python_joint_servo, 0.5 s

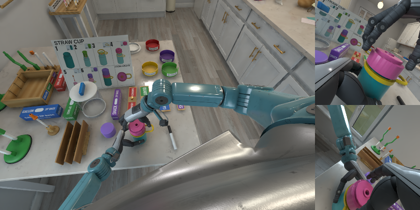R joints 36 39 -62 112 52 -56 -7, 362 -77 1026, 0 0 -100, 40 92 0, 90, tips 15 -6 124, 21 100 126, 4 99 125. L joints 10 10 -49 66 134 -15 -47, 364 -78 932, -8 -93 -36, -100 8 0, 63, tips 15 -10 125, 21 -87 126, 4 -89 125. Torso joints 523. Base. Camera 82 -33 1569, 51 -26 -82, -46 -89 0
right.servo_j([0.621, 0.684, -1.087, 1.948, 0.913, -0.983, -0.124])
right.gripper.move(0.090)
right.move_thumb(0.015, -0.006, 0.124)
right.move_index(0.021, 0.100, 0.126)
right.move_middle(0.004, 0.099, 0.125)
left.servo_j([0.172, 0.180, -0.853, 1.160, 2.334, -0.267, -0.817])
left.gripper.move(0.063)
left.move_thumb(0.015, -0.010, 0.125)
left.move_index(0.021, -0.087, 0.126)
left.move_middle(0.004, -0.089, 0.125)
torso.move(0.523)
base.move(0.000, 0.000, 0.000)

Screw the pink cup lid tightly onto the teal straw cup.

right.servo_j([0.900, 0.495, -1.229, 1.491, 1.611, -1.332, -1.361])
right.move_index(0.021, 0.100, 0.125)
left.servo_j([0.173, 0.181, -0.855, 1.162, 2.334, -0.265, -0.814])
left.gripper.move(0.048)
left.move_thumb(0.020, -0.061, 0.107)
left.move_index(0.020, -0.052, 0.119)
left.move_middle(0.004, -0.068, 0.121)
